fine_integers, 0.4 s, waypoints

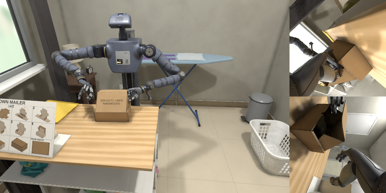R 558 -183 164, 82 -8 -56, 20 97 15, 60, tips 15 9 124, 24 84 125, 7 84 125, -10 40 66, -21 39 60. L 473 104 106, 97 -25 -4, 25 94 24, 0, tips 15 -38 125, 25 -53 126, 6 -51 124, -11 -43 56, -22 -42 51. Base. Camera 1597 385 745, -87 -13 -47, -12 99 -3
55843,-18252,16373,2989,21456,442,6007,1463,911,12435,2367,8430,12540,653,8406,12496,-982,3998,6617,-2145,3873,6007,47347,10394,10557,3954,15657,-29,0,1492,-3839,12467,2498,-5339,12634,572,-5145,12411,-1052,-4338,5572,-2207,-4162,5129,0,0,0

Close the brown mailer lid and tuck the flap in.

55863,-16217,19015,7660,23420,-106,5991,1506,839,12403,2377,8428,12519,649,8411,12492,-986,4007,6625,-2124,3867,6009,47427,10405,10394,4016,15702,4,0,1412,-5376,11896,2146,-4138,12152,567,-5012,12356,-1074,-4373,5541,-2138,-4080,5217,0,0,4
